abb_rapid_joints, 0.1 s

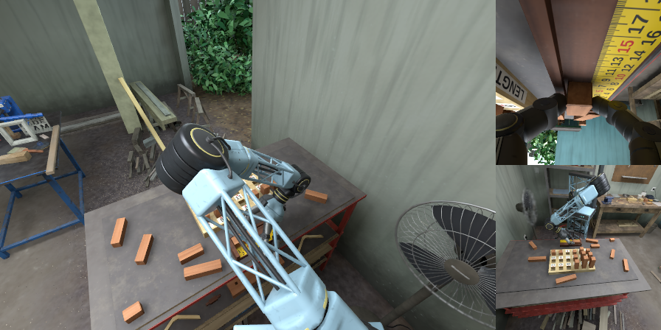R joints -49 60 -61 121 76 97 90, 507 185 60, -35 61 -71, -86 -50 -1, 27, tips 0 -25 176, 30 122 159, 0 24 177, -30 120 161. Torso joints 493. Base. Camera 25 202 823, 76 -1 -65, -2 -100 0
MoveAbsJ [-48.9,60.2,-60.6,121.2,75.6,96.6,90.3], vmax, fine, tool0;
g_MoveTo 26.5;
Set_thumb [0.0,-25.3,175.6];
Set_index [30.3,122.2,158.7];
Set_middle [0.0,24.5,177.4];
Set_ring [-30.3,120.5,160.7];
Set_torso [493.1];
Set_base [0.0,0.0,0.0];

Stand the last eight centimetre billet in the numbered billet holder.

MoveAbsJ [-48.4,58.5,-60.2,121.3,74.4,95.7,91.0], vmax, fine, tool0;
g_MoveTo 10.4;
Set_thumb [0.0,4.1,162.0];
Set_index [30.3,114.2,164.7];
Set_middle [0.0,-18.0,154.7];
Set_ring [-30.3,113.8,166.4];
Set_torso [492.2];
